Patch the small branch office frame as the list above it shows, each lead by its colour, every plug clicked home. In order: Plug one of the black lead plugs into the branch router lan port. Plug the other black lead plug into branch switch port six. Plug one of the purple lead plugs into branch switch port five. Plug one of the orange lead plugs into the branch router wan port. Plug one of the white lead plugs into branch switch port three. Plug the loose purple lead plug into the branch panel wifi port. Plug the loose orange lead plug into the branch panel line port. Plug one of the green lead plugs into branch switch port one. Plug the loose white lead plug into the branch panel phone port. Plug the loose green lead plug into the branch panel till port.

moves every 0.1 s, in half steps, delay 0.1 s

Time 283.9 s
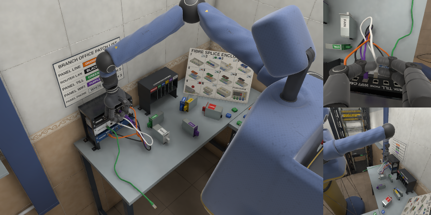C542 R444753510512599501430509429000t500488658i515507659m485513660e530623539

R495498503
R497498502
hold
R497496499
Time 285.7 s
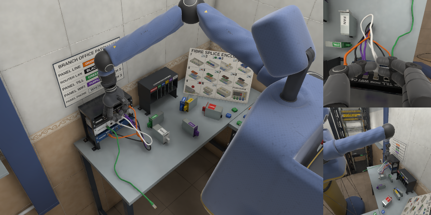C542 R443753511512599501430509429000t500488658i515507659m485513660e529624538

hold
R499498498
hold
R499498498
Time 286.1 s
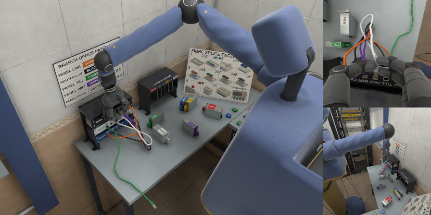C542 R442753511512599501430509429000t500488658i515507659m485513660e529624538

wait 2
R499496498498500501500
R499496498495500499500
R498494501494500497500
R497494499494500497500
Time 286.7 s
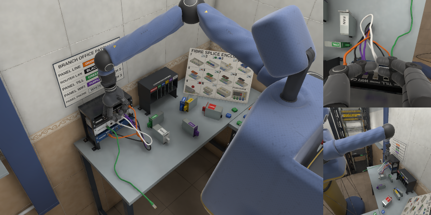C542 R442752511512599499430508429000t500488658i515507659m485513660e529624538

R497494499495500499500
hold
hold
hold
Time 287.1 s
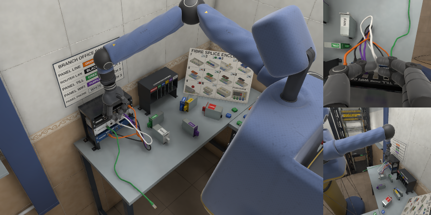C542 R442752512513599495430506429000t500488658i515507659m485513661e530625539

R497496499501500502500
R497498499504498502500
R497498499505498504500
R498496497500500500500
hold
